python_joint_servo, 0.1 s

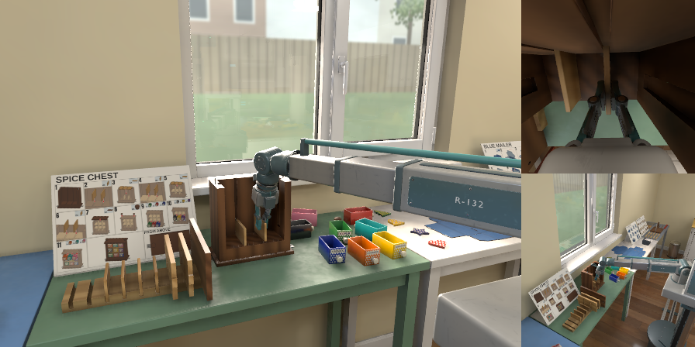R joints -24 89 131 131 -7 -73 24, 774 300 899, 29 1 -96, 3 -100 0, 7. Torso joints 640. Base. Camera -250 652 1318, 92 -31 -23, -32 -95 0
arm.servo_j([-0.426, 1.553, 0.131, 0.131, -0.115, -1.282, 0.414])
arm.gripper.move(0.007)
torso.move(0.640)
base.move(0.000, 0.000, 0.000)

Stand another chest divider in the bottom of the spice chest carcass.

arm.servo_j([-0.425, 1.547, 0.132, 0.132, -0.118, -1.267, 0.416])
arm.gripper.move(0.000)
